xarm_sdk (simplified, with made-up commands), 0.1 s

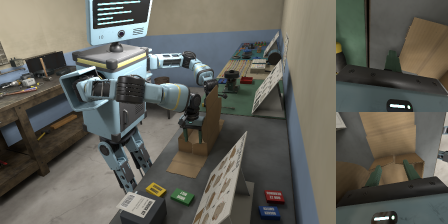R 465 -99 965, 2 0 -100, -100 -2 -2, 60. L 445 318 897, 0 6 -100, 0 -100 -6, 0. Base. Camera 780 -952 1548, -41 81 -42, 90 42 -9
right.set_servo_cartesian([464.6, -99.0, 965.3, -179.0, -0.1, -88.8])
right.set_gripper_position(464)
left.set_servo_cartesian([445.5, 318.2, 897.3, -176.7, 0.2, 0.3])
left.set_gripper_position(0)
base.move(0.0, 0.0, 0.0)

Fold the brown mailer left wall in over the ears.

right.set_servo_cartesian([459.8, -99.1, 956.5, -180.3, -0.1, -88.5])
right.set_gripper_position(454)
left.set_servo_cartesian([445.9, 318.6, 889.7, -176.7, -0.1, 0.3])
